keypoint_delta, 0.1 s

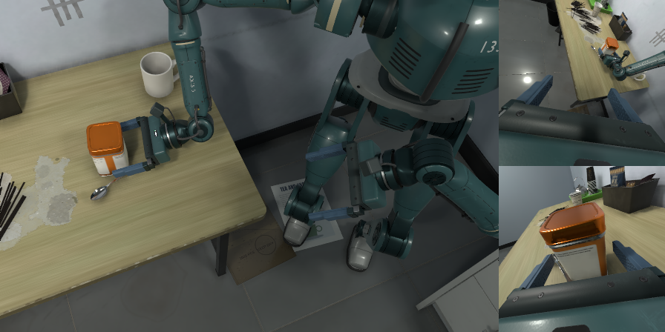R -244 1004 608, -95 24 -22, -23 1 97, 110. L 175 779 413, -80 60 7, -1 -14 99, 104. Camera 1054, 6 86 50, 100 -7 0

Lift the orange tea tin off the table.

R488503497492502538510501461 L500500500
